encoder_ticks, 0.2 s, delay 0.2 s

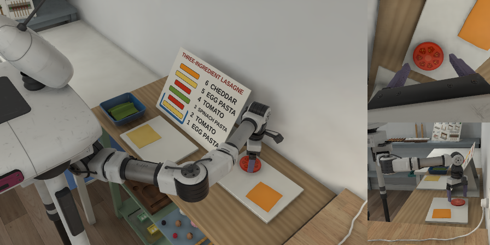R joints 66 96 -89 84 -84 92 -115, 771 -240 898, 1 0 -100, -74 -68 -1, 98. Torso joints 583. Camera 10 -772 1848, 48 59 -65, 78 -63 0
2804,3144,1041,3000,1090,3090,737,98,583

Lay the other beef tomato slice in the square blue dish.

2804,3128,1025,3003,1075,3073,738,79,583
